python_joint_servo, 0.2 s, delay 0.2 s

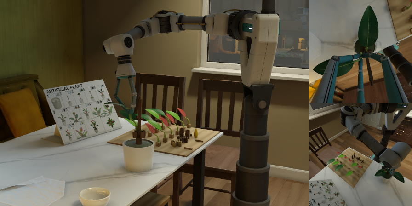R joints 93 42 -107 89 -75 69 49, 522 -106 245, -9 22 -97, -99 10 11, 3, tips 0 -8 200, 8 4 199, -6 4 199. Torso joints 465. Base. Camera 656 1736 698, -13 -97 -22, -99 13 1
arm.servo_j([1.621, 0.739, -1.873, 1.554, -1.300, 1.209, 0.848])
arm.gripper.move(0.003)
arm.move_thumb(0.000, -0.008, 0.200)
arm.move_index(0.008, 0.004, 0.199)
arm.move_middle(-0.006, 0.004, 0.199)
torso.move(0.465)
base.move(0.000, 0.000, 0.000)

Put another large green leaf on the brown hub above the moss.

arm.servo_j([1.569, 0.690, -1.894, 1.566, -1.342, 1.132, 0.888])
arm.gripper.move(0.000)
arm.move_thumb(0.001, 0.002, 0.196)
arm.move_index(-0.002, -0.005, 0.195)
arm.move_middle(0.001, 0.000, 0.196)
